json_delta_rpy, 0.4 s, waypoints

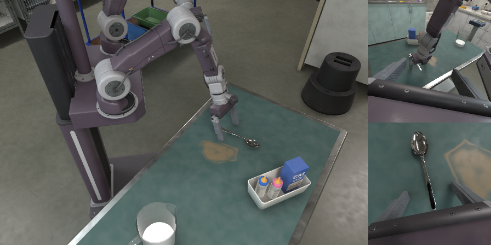R 488 -192 15, 23 -26 -94, -74 -68 0, 104. L 391 58 296, 11 -88 -46, -99 -7 -10, 110. Camera 169 -984 929, 11 68 -72, 99 -16 0

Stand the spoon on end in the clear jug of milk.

{"right": {"position": {"x": -0.1, "y": 0.3, "z": -0.7}, "rotation": {"roll": 0.0, "pitch": 0.1, "yaw": 0.0}, "grip": 0.23}, "left": {"position": {"x": -0.1, "y": -0.2, "z": 0.1}}}
